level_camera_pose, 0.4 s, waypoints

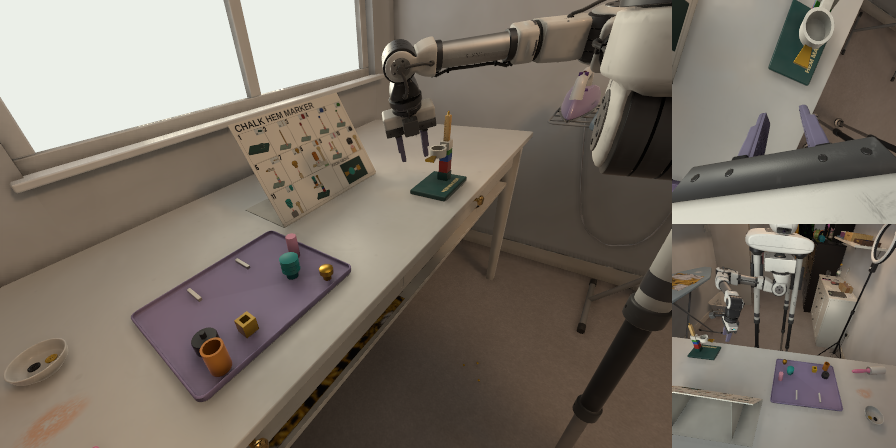R 163 274 751, 20 95 24, 98 -18 -9, 42. Base. Camera 436, -6 52 85, 99 11 0
R541569438520595524598482491042 B500500500

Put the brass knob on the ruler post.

R521573414512598515593483533045
